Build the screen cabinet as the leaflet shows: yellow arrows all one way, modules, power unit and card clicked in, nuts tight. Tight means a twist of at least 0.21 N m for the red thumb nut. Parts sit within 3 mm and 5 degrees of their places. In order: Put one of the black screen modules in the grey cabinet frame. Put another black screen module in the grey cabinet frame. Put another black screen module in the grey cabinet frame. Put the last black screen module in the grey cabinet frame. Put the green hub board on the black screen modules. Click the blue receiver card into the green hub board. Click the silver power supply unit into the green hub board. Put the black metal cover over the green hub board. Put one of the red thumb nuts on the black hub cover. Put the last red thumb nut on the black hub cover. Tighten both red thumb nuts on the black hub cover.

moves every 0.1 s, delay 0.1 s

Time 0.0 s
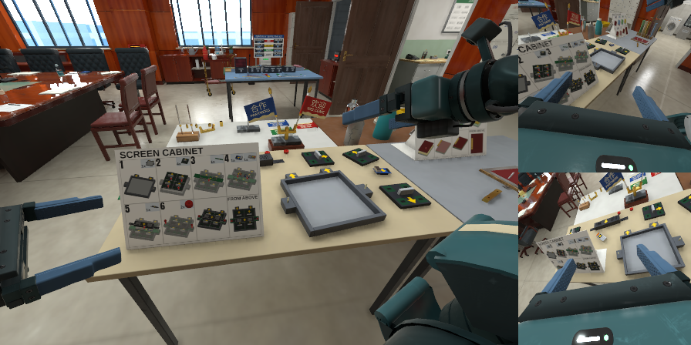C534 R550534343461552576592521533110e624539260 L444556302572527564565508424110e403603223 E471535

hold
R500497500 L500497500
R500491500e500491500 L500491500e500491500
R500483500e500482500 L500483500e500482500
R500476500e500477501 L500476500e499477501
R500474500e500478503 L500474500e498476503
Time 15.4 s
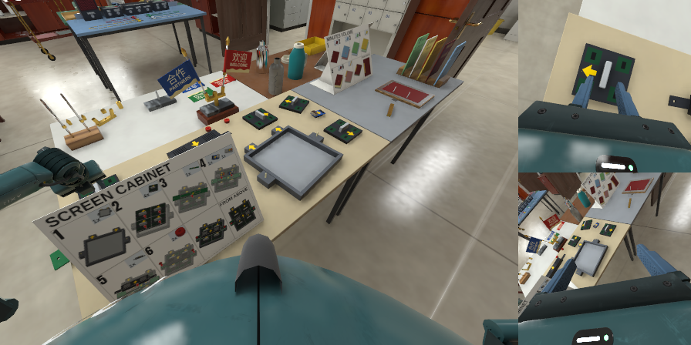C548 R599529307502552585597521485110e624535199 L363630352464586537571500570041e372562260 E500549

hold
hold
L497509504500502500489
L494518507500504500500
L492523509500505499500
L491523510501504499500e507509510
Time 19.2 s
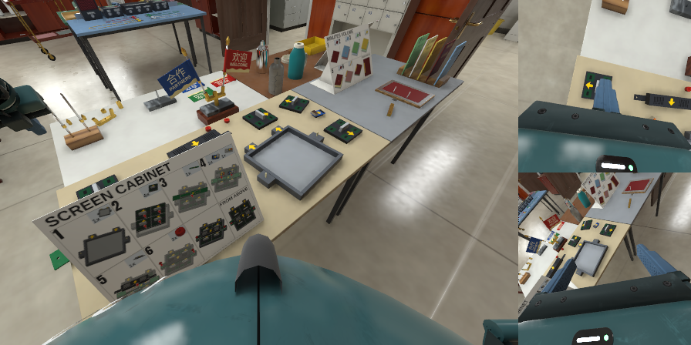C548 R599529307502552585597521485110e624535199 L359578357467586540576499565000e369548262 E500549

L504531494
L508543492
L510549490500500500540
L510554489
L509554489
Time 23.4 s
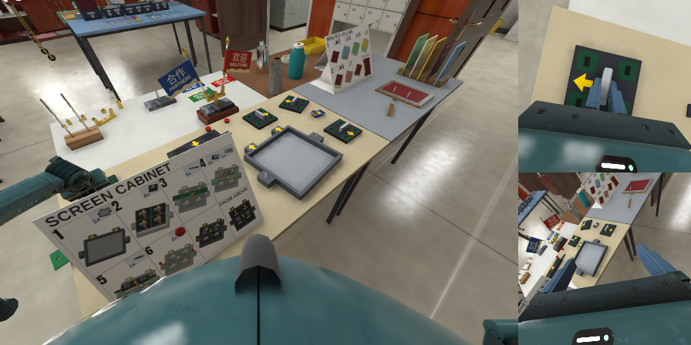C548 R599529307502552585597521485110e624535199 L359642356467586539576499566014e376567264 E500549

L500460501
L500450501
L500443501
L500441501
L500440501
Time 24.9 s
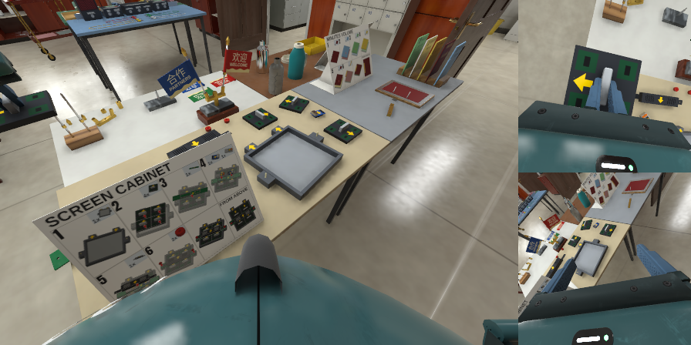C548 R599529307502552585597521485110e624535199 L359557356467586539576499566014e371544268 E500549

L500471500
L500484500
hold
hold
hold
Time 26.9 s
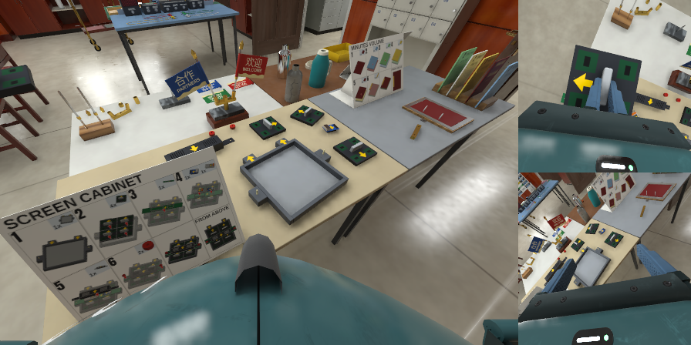C548 R599529307502552585597521485110e621535196 L359544356467586539576499565014e372540273 E500549

B524462530
B525462530
B525462530
B524463530
B523464529
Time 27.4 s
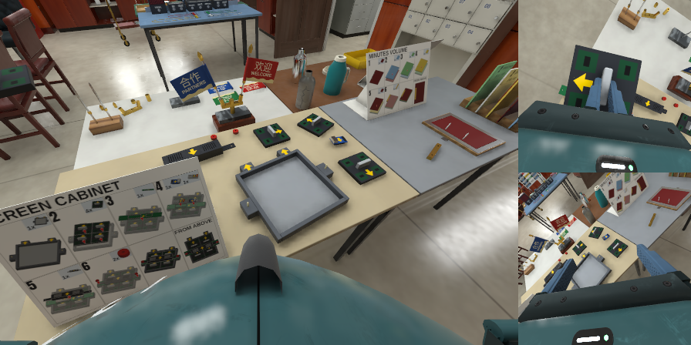C548 R599529307502553585597521485110e621535196 L359544356467586539576499565014e372540273 E500549

B522465528
B522467527
B520469525
B518471523
B516473520
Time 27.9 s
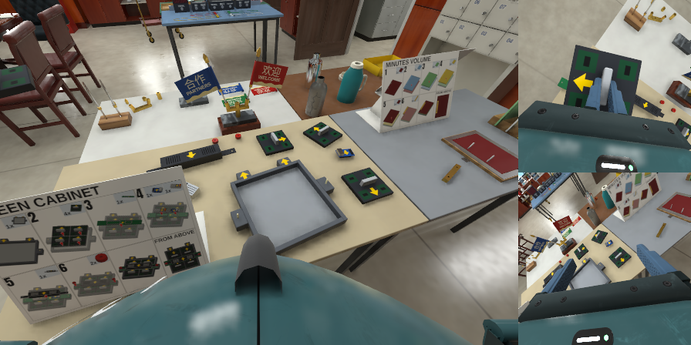C548 R599529307502553585597521485110e622535197 L359544356467586539576499565014e372540273 E500549

B515477518
B513480516
B511483514
B508487511
B506491507
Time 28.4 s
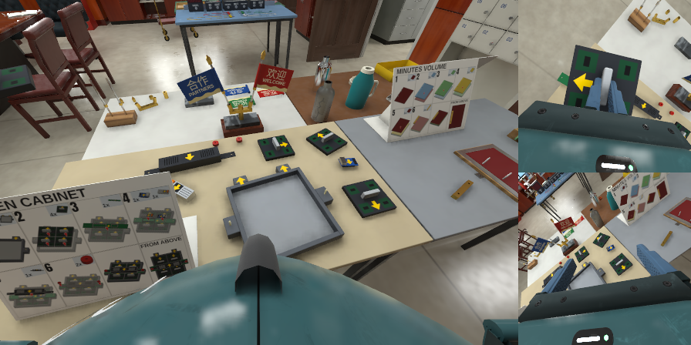C548 R599529307502553585597521485110e623535198 L359544356467586539576499565014e373540273 E500549

B503494504
hold
hold
B501499501
B502498502
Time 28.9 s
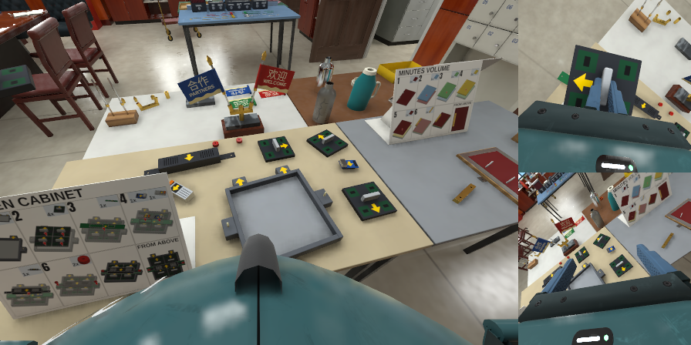C548 R599529307502552585597521485110e624535199 L359544356467586539576499565014e373540273 E500549

B502497502
B502496503
B503495504
B503495504
B504494504
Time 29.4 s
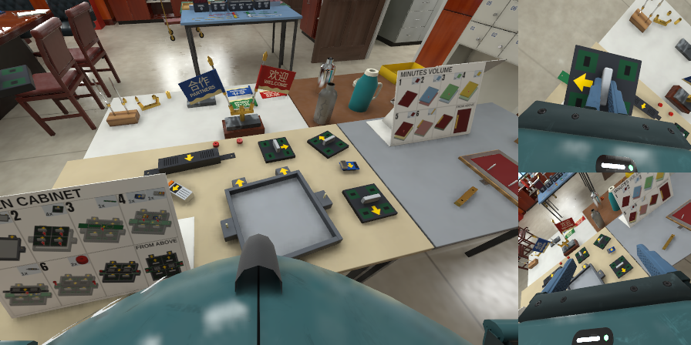C548 R599529307502552585597521485110e623535198 L359544356467586539576499565014e373540273 E500549

B504494505
B504493506
B504493506
B505492506
B505492506
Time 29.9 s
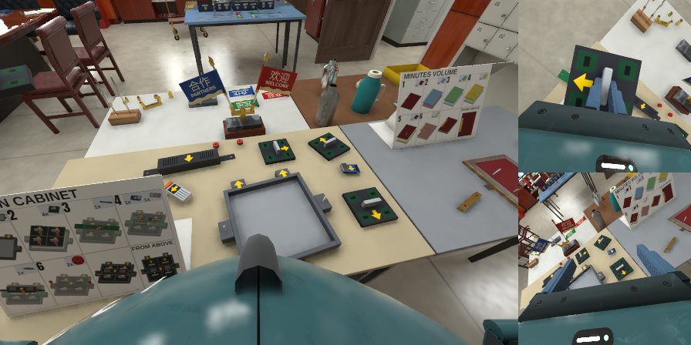C548 R599529307502552585597521485110e623535198 L359544356467586539576499565014e373540273 E500549

B505491506
B506491507
B506491507
B506491507
B505491507
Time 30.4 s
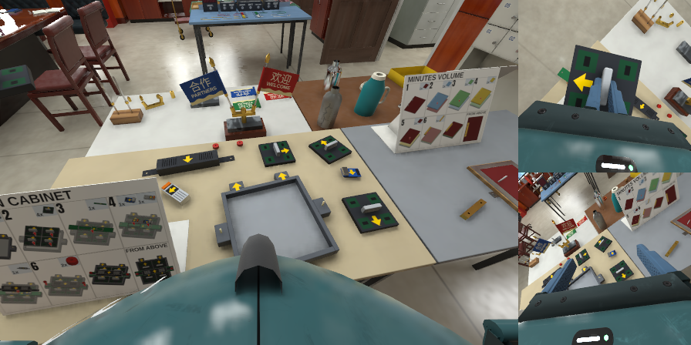C548 R599529307502553585597521485110e623535198 L359544356467586539576499565014e373540273 E500549

B506491508
B506491508
B506491507
B505491506
B505491506
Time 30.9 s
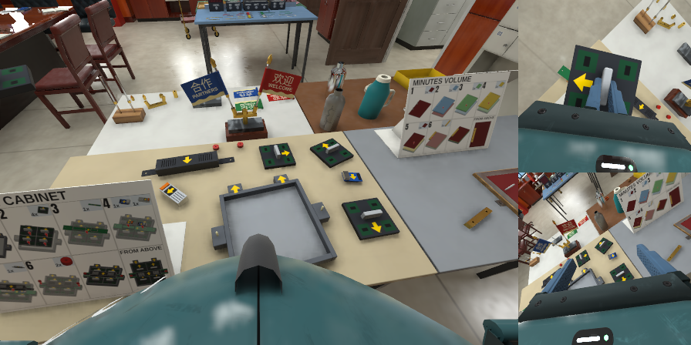C548 R599529307502553585597521485110e623535198 L359544356467586539576499565014e373540272 E500549

B505492507
B505492507
B504493506
B504493505
B504494504
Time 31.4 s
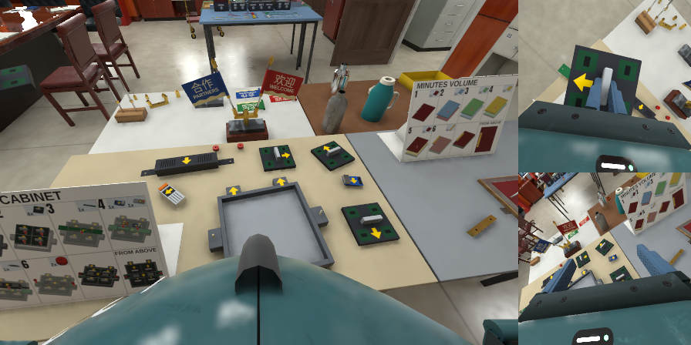C548 R599529307502553585597521485110e623535198 L359544356467586539576499565014e373540273 E500549

B503494504
B503495504
B502496503
B502497502
B502498502
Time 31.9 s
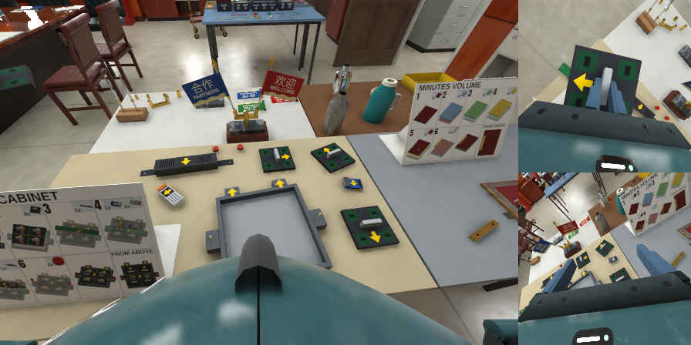C548 R599529307502552585597521485110e623535199 L359544356467586539576499565014e373540273 E500549

hold
B500499501
hold
hold
hold
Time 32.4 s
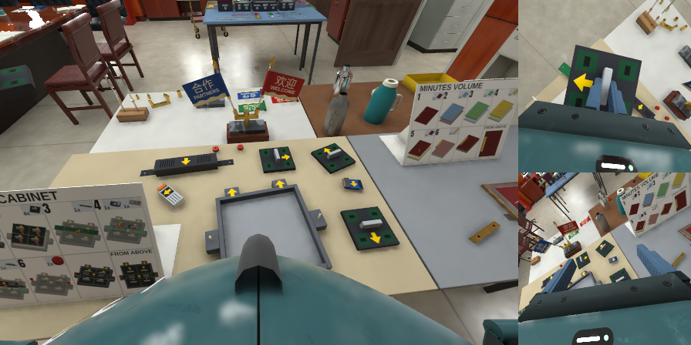C548 R599529307502552585597521485110e624535199 L359544356467586539576499565014e373540273 E500549

hold
hold
hold
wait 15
R501500515498502502500 L511504498
R503501532495504504500 L524510497500501500500
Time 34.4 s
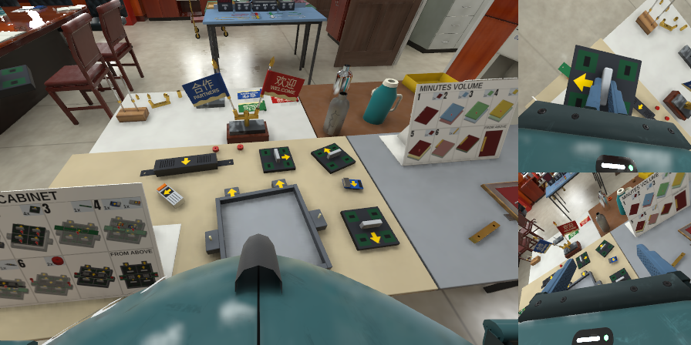C548 R599529308502553585596521484110e624535199 L360544356467586539576499566014e373540273 E500549

R505502547493506506500 L537516498500506500500
R506502554491508507460 L547520497500512500500
R505504558490510508460 L555523495500519500500
R503511556489512508460 L558525495499525499500
R497528544488514508460 L560525495499529499500
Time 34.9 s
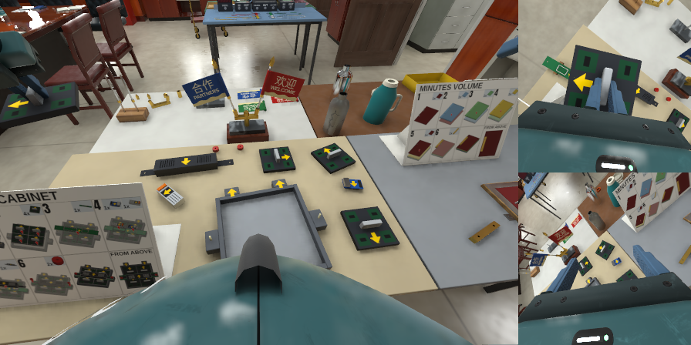C548 R601531335506566575590529467093e634532235 L383554354475585546588500548014e372544269 E500549

R490544528487515508460e493513548 L560524495499531499500
R487554508487517508461 L561524493499533499500
R485558492487518507500 L561524493500535499500
R484561485487518506500 L561524493500536499500
R483560485488518505500 L562524493500536500500
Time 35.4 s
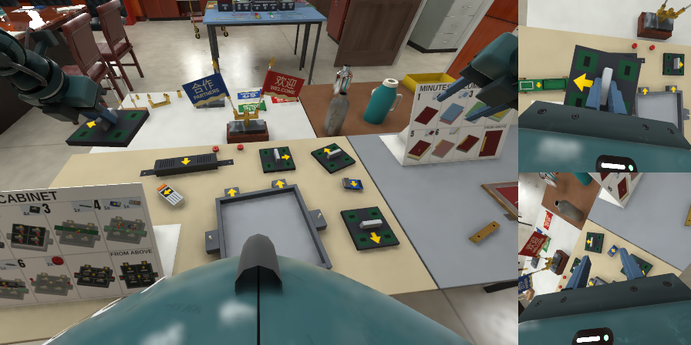C548 R595558342515584553571529435048e631540259 L415568351505586551600500490014e371549267 E500549

R484559485488519504500 L562525492500536500500
R484559485488519503500 L560525490500536499500
R483559485489518503500 L557526485500536499500
R483559485490518502500 L554528479500534500500
R484558485490518500500e488521517 L549530472500532500500
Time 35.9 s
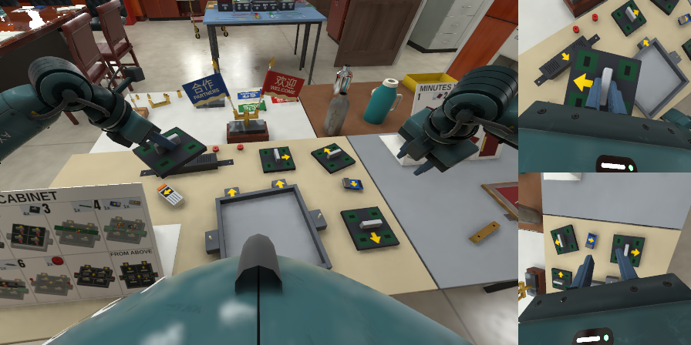C548 R586590333523593527542516411041e627549266 L447582345536586537572500431014e377558273 E500549

R484557486491516499500 L544531466500531499500
R485553487493514499500 L540532462499528499500
R487548488494512499500 L538533460499524500500
R492538492496508499500 L537533461500518500500
R496530495497505500500 L536532461500511499500
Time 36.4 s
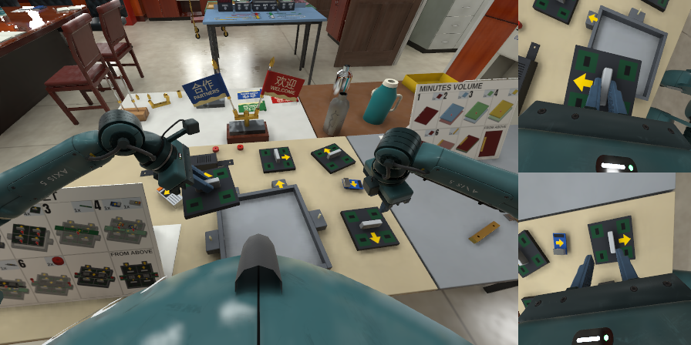C548 R578619326530595507517502401041e620562274 L470600327549586515529500404014e382567276 E500549

R500521498499503500500 L535532462500505499500
R503514499 L535532463500502500500
R503509500 L532531467
R502507500 L527529471
R501504501 L519526479
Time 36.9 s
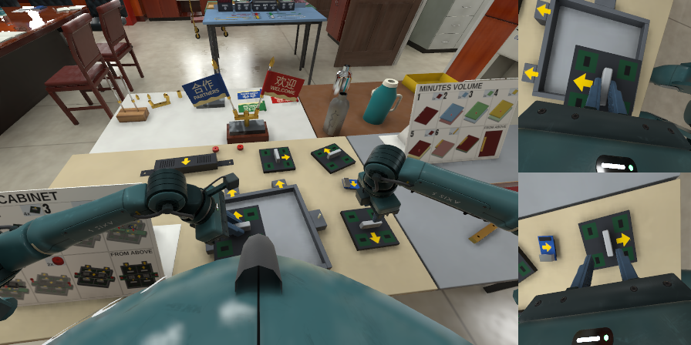C548 R579628325530595504513500401041e618566274 L489617308550586511522500402014e390580275 E500549

R501502501 L512523487
L505519494
L501515498
L499511500
L499508501
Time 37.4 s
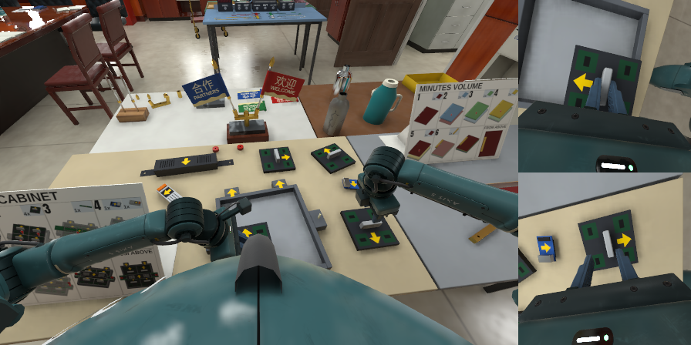C548 R579629325530595504514500401041e618566274 L493628303550586511522500402014e395587272 E500549

L499506500
L500503500
L500501500
hold
L500500500
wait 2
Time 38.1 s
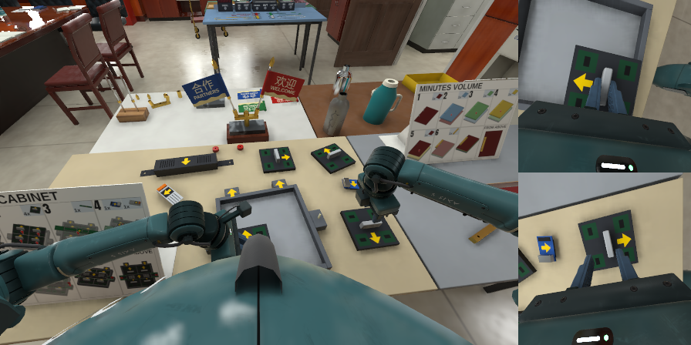C548 R579629325530595504514500401041e618566274 L493631303550586511522500402014e395588271 E500549

hold
L502501500
L503503499
L502504499
L501505500
L500505500
L500505500
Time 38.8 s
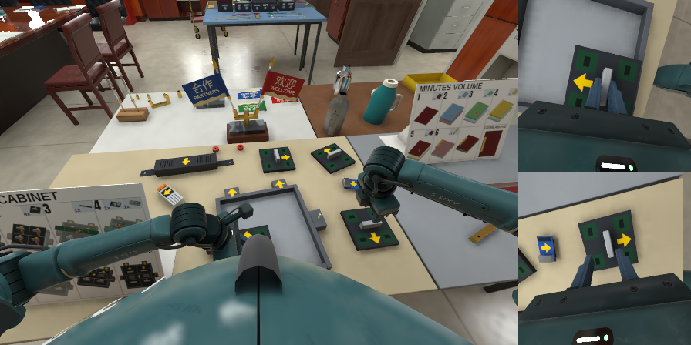C548 R579629325530595504514500401041e618566274 L494633303550586511522500402014e396589271 E500549

L500504500
L500503500
L500503500
L500503500
L499503499
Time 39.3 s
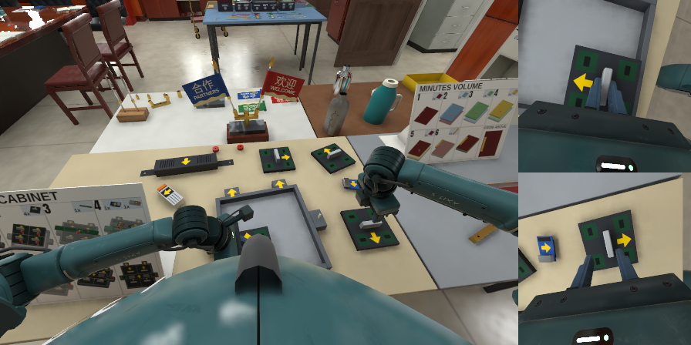C548 R579629325530595504514500401041e618566274 L494635303550586511522500402014e396589270 E500549

L499504498
L499505498
L500505499
L500505500
L500505500
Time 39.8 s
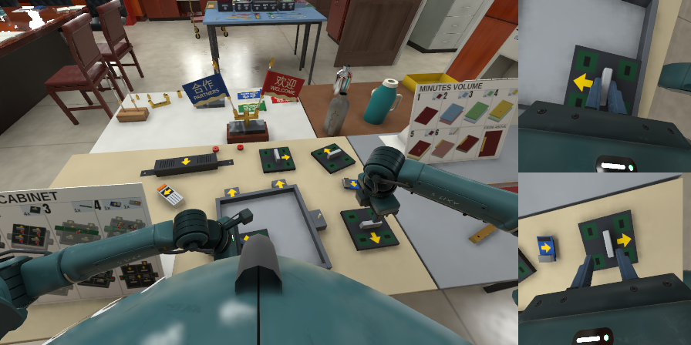C548 R579629325530595504514500401041e618566274 L494637302550586511522500402014e396590269 E500549

L500505500
L500505500
L500505500
L500505500
L500504500
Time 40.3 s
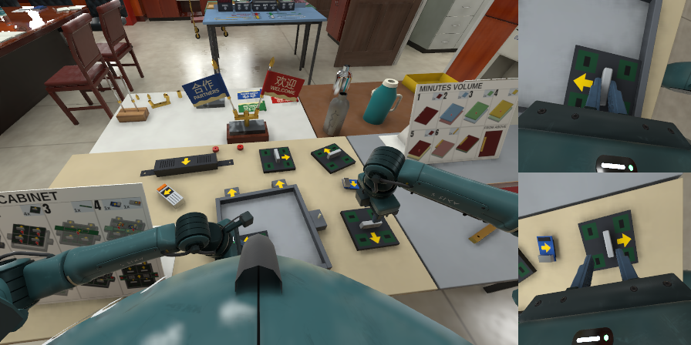C548 R579629325530595504514500401041e618566274 L494640303550586511522500402014e396591268 E500549

L499503500500499500500
hold
hold
L500501500
L500499500500500500500
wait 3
L500498500
hold
L500497500
hold
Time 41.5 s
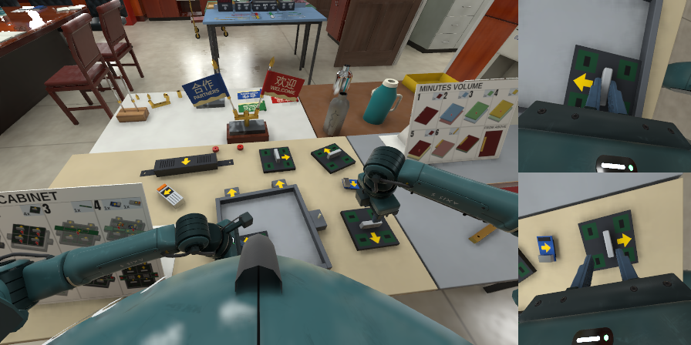C548 R579629325530595504514500401041e618566274 L494641302550586512522500402014e396591268 E500549

hold
L500500500
hold
hold
L500492500
L500485500e497494507
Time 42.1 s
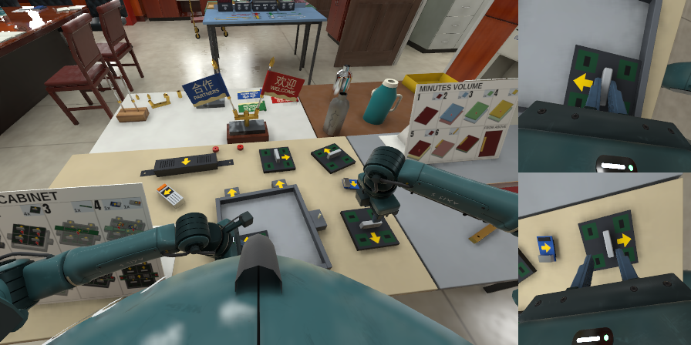C548 R579629325530595504514500401041e618566274 L494640303550586512522500402014e396591268 E500549

L499482500
L500485500
L500491500
hold
hold
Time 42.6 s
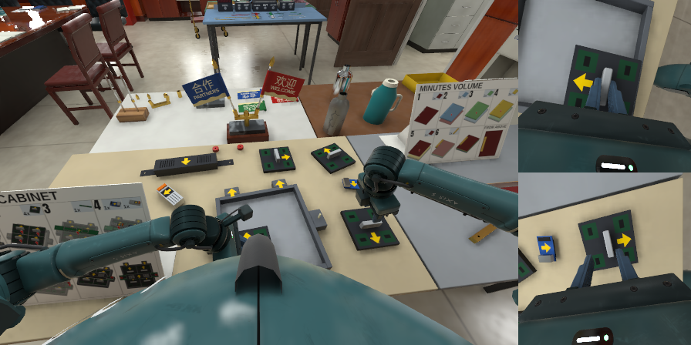C548 R579629325530595504514500401041e618566274 L494633302550586512522500402014e395588271 E500549

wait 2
L500501501
L501503502
L501504502500499500500
L500503501
L500502500
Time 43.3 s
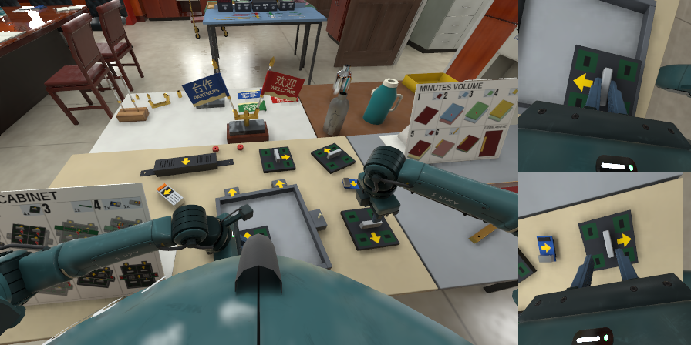C548 R579629325530595504514500401041e618566274 L494634303550586512522500403014e395589271 E500549

L500502500
L500503499
L499504499
L499504499
L499505499
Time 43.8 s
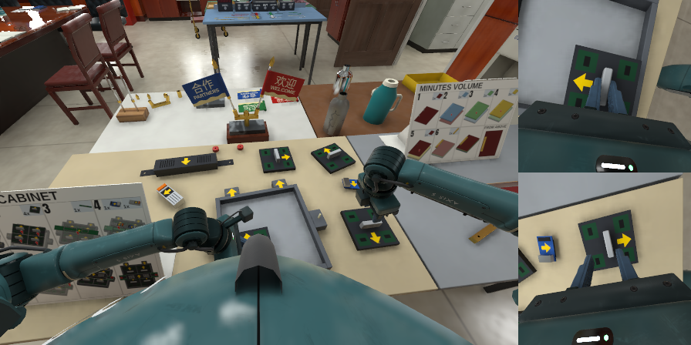C548 R579629325530595504514500401041e618566274 L494636303550586512523500403014e395589270 E500549

L500505499
L500505500
L500505500
L500506500
L500506500
